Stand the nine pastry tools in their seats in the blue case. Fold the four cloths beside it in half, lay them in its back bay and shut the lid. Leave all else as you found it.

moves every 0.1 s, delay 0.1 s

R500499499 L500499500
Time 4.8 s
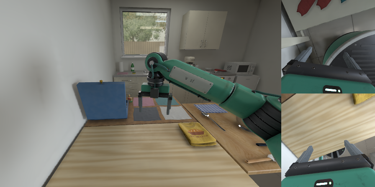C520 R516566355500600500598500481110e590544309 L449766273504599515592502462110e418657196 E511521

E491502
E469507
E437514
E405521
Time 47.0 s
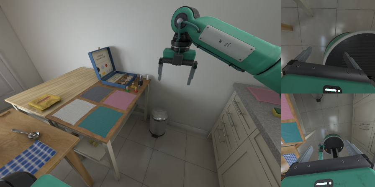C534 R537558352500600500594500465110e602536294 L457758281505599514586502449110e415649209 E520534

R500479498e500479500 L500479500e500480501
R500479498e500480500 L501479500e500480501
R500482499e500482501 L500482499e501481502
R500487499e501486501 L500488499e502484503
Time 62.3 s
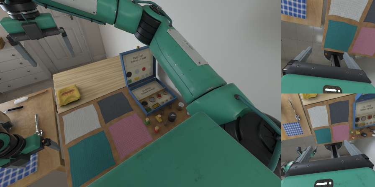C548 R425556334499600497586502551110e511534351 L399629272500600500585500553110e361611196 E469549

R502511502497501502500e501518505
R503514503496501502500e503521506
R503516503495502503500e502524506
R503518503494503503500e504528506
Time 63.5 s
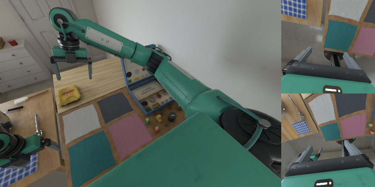C548 R429584340482595473591527533110e521572357 L399630272500600500585500553110e361611195 E469549

R515535509492509504500e519548493
R517536510492510503500e521548490
R519537511492512503500e525546488
R522538511493513503500e527545485
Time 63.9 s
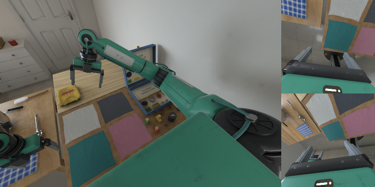C548 R436602345470588464593536512110e533598352 L399629272500600500585500553110e361611195 E469549

R526540511493513502500e530545482
R529541511493514501500e531542480
R534541512494515499500e533539478
R539542513496515498500e535536475
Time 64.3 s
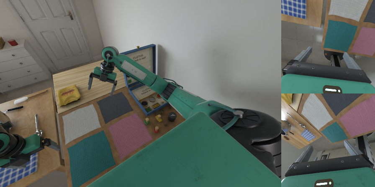C548 R446618350462584463592538491110e544613346 L399629272500600500585500553110e361611195 E469549

R543542512496515497500e536533473
R546541511496516496500e537530471
R549540509497516495500e537526470
R551539507498515494500e538522469
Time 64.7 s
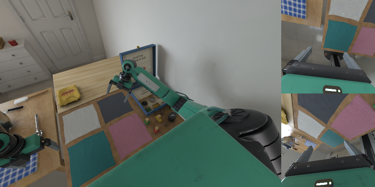C548 R466637356457584467589532467110e560628334 L399629272500600500585500553110e361611195 E469549

R554538506499515493500e538518469
R555535504500515492500e538514469
R556532502500514491500e537510469
R556529500500514491500e536506470
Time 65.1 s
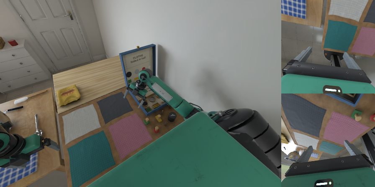C548 R492655358461589477580521444110e582637316 L399629272500600500585500553110e361611196 E469549

R556526499501513491500e535503470
R556522498502512491500e533501472
R554519496502511490500e531498474
R552515496502510490500e529495476
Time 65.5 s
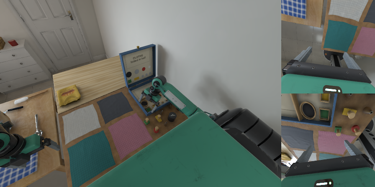C548 R514664358468593484571513431110e594638306 L399629272500600500585500553110e360611196 E469549

R551512496502509490500e527493477
R548510495502509491500e526492479
R544507494503508491500e524492481
R541504495503506491500e521491483
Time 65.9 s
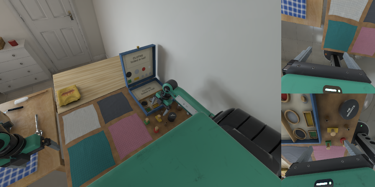C548 R538670356481598492561505421110e610634292 L399629272500600500585500553110e360611196 E469549

R538502495503506492500e519490485
R534501495502505493500e517490487
R529500495502504493500e515491490
R525499496502504494500e513491492
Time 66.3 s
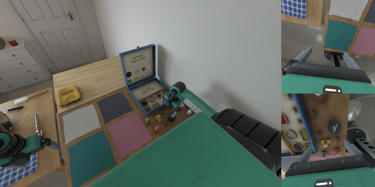C548 R553671354492600497555502417110e618630286 L399629272500600500585500553110e360611196 E469549

R522498497502503495500e511492493
R518498497502502495500e508494494
R514498497501502496500
R510498497501501498500
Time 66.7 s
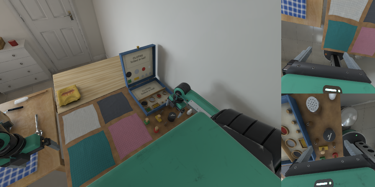C548 R561670353499600499552500415110e622627283 L399629272500600500585500553110e360611196 E469549

R507498498501501499500
hold
hold
hold
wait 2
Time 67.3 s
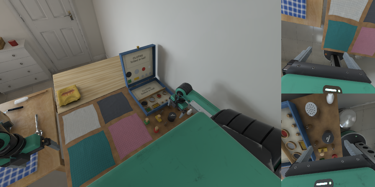C548 R563670352500600500551500414110e623626282 L399629272500600500585500553110e360611196 E469549

R500499498
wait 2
R500500499500500500492
R501505499e505493505
R501511500500500500482e509488508
R501518500e505493505
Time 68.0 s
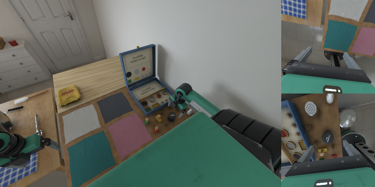C548 R563672353500600500551500414092e625623283 L399629272500600500585500553110e360611196 E469549

R501523500500499500492e498502500
R501524500e495506497
R501524499e494507497
R500522499e494507497
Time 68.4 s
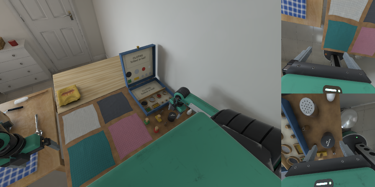C548 R564682353500600500552500415078e624625282 L399629272500600500585500553110e360611196 E469549

R500519499
R501515499
R500510499500500500497
R500505499
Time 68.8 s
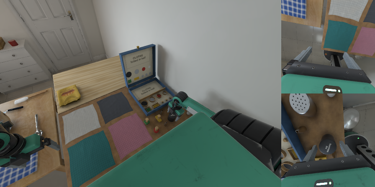C548 R564690353500600500552500415078e622627281 L399629272500600500585500553110e360611196 E469549

hold
hold
hold
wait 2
R500499499500500500492
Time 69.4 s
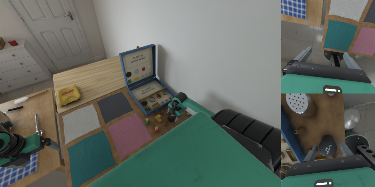C548 R564691353500600500552500415075e622627281 L399629272500600500585500553110e360611196 E469549

hold
R500499500500500500492
hold
R500499499501500500492
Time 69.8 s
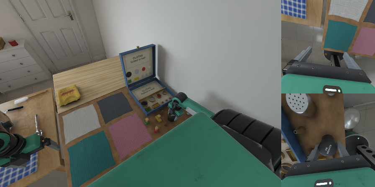C548 R564691353500600499552499415059e622627281 L399629272500600500585500553110e360611196 E469549

hold
R500499499500500500500
hold
R501499499500500500492
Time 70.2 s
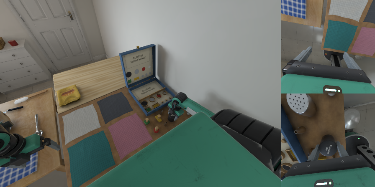C548 R564691353500600500552500415057e622627281 L399629272500600500585500553110e360611196 E469549

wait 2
R500499499
hold
R500494499
R500485499
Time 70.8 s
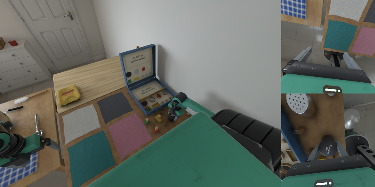C548 R564691353500600500552499415057e622627281 L399629272500600500585500553110e360611196 E469549

R500474499e504495503
R500465499e505493505
R498463501e504493509
R493467504e500496514
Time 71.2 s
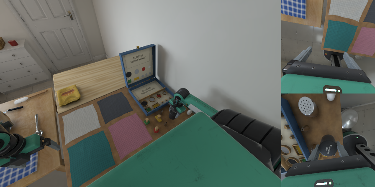C548 R563677353500600500552500415057e625624283 L399629272500600500585500553110e360611196 E469549

R485477509e492501520
R476488515e483508526
R470495519e481506533
R468497520e482500537
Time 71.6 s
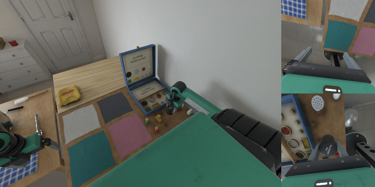C548 R554671359501600499552499415057e619625294 L399629272500600500585500553110e360611196 E469549

R468498521e478503534
R468498521e473507530
R467498520e475502532
R467498520e474501530
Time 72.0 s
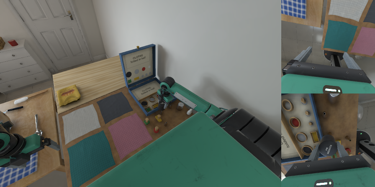C548 R539671369501600499552499415057e609626309 L399629272500600500585500553110e360611196 E469549

R467499521
R467498520e470501527
R467498520e472497528
R468498521
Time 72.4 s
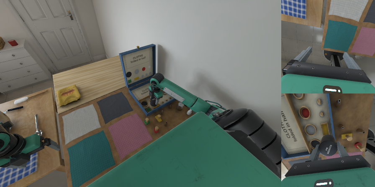C548 R525671379501600500552499415057e596627321 L399629272500600500585500553110e360611196 E469549

R469499520
R470502518
R477508514
R486515508
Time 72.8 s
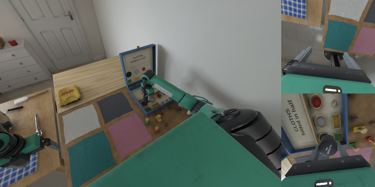C548 R513673386500600499552499415057e586627327 L399629272500600500585500553110e361611195 E469549

R494518503
R499517500e492506496
R501511499
hold
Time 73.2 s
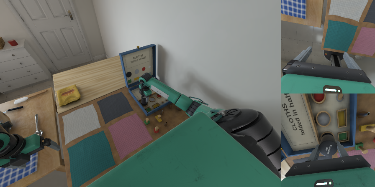C548 R511681388500600500552500415057e580630326 L399629272500600500585500553110e360611195 E469549

hold
hold
R501500499
R500502500
R499503500
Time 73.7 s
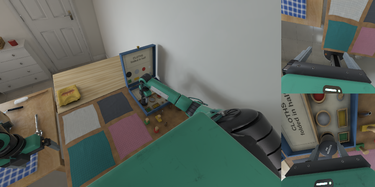C548 R511682388500600500552500415057e580630326 L399630272500600500585500553110e361611195 E469549

R499503500
R500504500
R500503500
R500503499
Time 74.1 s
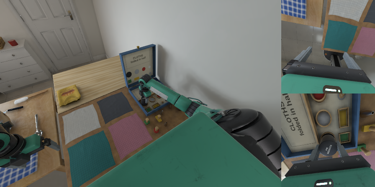C548 R510684388500600500552500415057e579630326 L399629272500600500585500553110e361611195 E469549

R500503499
R500504499
R500504499
R501503499
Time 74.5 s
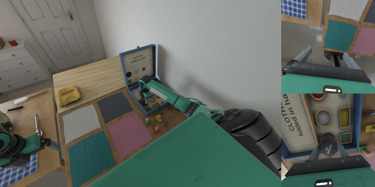C548 R510686388500600500552500415057e579631326 L399629272500600500585500553110e361611195 E469549

R500504499
R500504499
R500503499
R500503499
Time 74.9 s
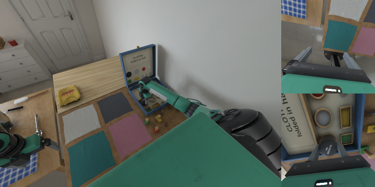C548 R510689388500600500552500415057e579631326 L399629272500600500585500553110e361611195 E469549

R500504499
R500498499
hold
hold
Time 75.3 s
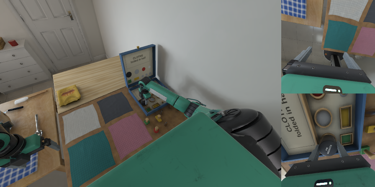C548 R510689389501600500552500415057e578631326 L399630272500600500585500553110e361611196 E469549

hold
hold
hold
R500499499500500500512
hold
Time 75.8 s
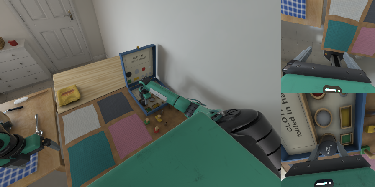C548 R510689388501600500552500415057e578631326 L399629272500600500585500553110e361611195 E469549

hold
hold
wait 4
R502499499
hold
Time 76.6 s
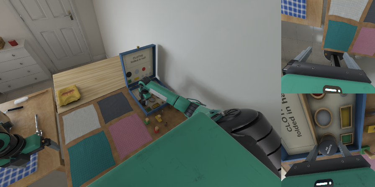C548 R510689388501600500552499415069e579631326 L399630272500600500585500553110e361611195 E469549

hold
R500489499
R501478499
R503469499500501501500
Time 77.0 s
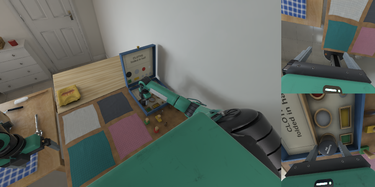C548 R510686388501600500552499415069e580630327 L399630272500600500585500553110e361611195 E469549

R507467498e508493504
R518475497501500499500e515494500
R530486495502500498500e524493495
R538494494502500497500e530492491
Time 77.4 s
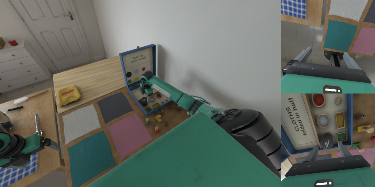C548 R514675388501600501551500414069e585627327 L399630272500600500585500553110e361611195 E469549

R542498493501500497500e532491490
R543500493501500497500e533489489
R543500493501500497500e533487488
R542500493502500497500e532486487
